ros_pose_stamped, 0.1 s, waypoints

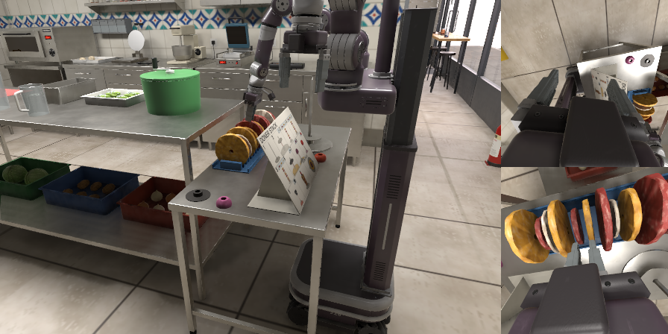R 489 -109 893, 22 2 -98, -1 -100 -2, 19. L 127 478 1169, 2 10 -99, 93 -36 -1, 94. Base. Camera -49 1300 1328, 33 -85 -41, -94 -35 -3
right_pose: {position: {x: 0.4895, y: -0.1095, z: 0.8932}, orientation: {x: -0.994, y: 0.008, z: -0.111, w: 0.010}}
right_gripper: {position: 0.0187}
left_pose: {position: {x: 0.1267, y: 0.4778, z: 1.1689}, orientation: {x: -0.825, y: -0.562, z: -0.038, w: 0.035}}
left_gripper: {position: 0.0940}
base: {forward: 0.0000, left: 0.0000, turn_left: 0.000}

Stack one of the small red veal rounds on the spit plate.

right_pose: {position: {x: 0.4931, y: -0.0847, z: 0.8892}, orientation: {x: -0.997, y: -0.009, z: -0.080, w: -0.002}}
left_pose: {position: {x: 0.1270, y: 0.4785, z: 1.1686}, orientation: {x: -0.825, y: -0.562, z: -0.038, w: 0.034}}
base: {forward: -0.0002, left: 0.0000, turn_left: 0.000}
